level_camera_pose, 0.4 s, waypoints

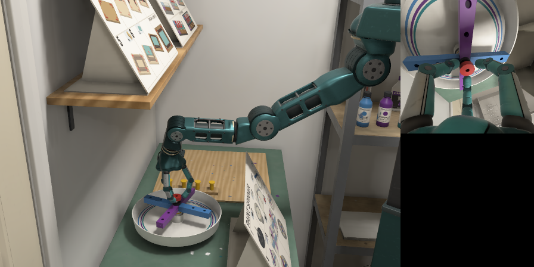R -70 742 1241, 16 97 -20, 62 -26 -74, 36, tips 0 -26 152, 23 13 152, -23 13 152. Base. Camera 869, 0 39 92, 100 -1 0
R482685560516597480562474426036t500500500i500500500m500500500 B500500500

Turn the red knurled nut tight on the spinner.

R483686560516597480560474424032t500503500i498499500m503499500
